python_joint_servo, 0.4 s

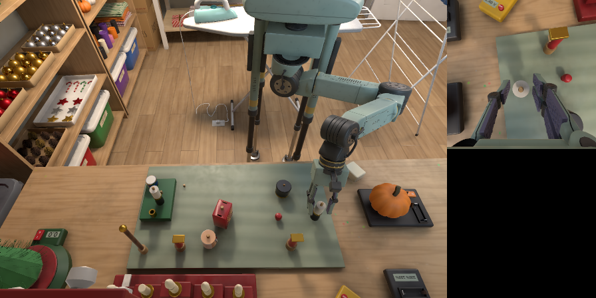R joints -78 94 71 118 94 88 -44, 710 149 946, 40 4 -92, 8 -100 0, 43. Torso joints 614. Camera 1089 -25 1651, -59 -18 -78, -23 97 -4
arm.servo_j([-1.369, 1.648, 1.236, 2.054, 1.640, 1.539, -0.775])
arm.gripper.move(0.043)
torso.move(0.614)

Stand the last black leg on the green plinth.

arm.servo_j([-1.368, 1.650, 1.237, 2.055, 1.642, 1.540, -0.786])
arm.gripper.move(0.013)
